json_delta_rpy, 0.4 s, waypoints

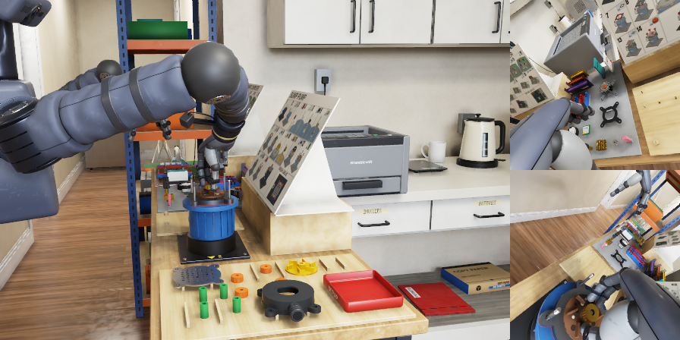R 476 -81 171, 0 3 -100, 9 100 3, 30, tips 15 24 124, 24 69 125, 6 69 125, -10 39 65, -22 39 59. L 471 304 240, 0 0 -100, -100 0 0, 96, tips 15 12 123, 21 -106 124, 4 -106 125, -13 -107 122, -28 -104 102. Base. Camera -62 -1149 446, 52 83 -20, 85 -53 -1

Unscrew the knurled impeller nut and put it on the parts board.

{"right": {"position": {"x": -0.8, "y": 1.5, "z": 1.0}, "rotation": {"roll": 0.3, "pitch": -0.7, "yaw": -26.0}, "thumb": {"thumb_x": -0.6, "thumb_y": 0.0, "thumb_z": 0.1}, "index": {"index_x": 0.0, "index_y": 0.6, "index_z": 0.0}, "middle": {"middle_x": 1.0, "middle_y": 0.0, "middle_z": 0.0}, "ring": {"ring_x": 0.0, "ring_y": 0.3, "ring_z": 1.4}, "little": {"little_x": 0.1, "little_y": 0.3, "little_z": 0.1}}, "left": {"position": {"x": 0.4, "y": 0.8, "z": -0.3}}, "base": {"forward": 0.0, "left": 0.2, "turn_left": 0.0}}
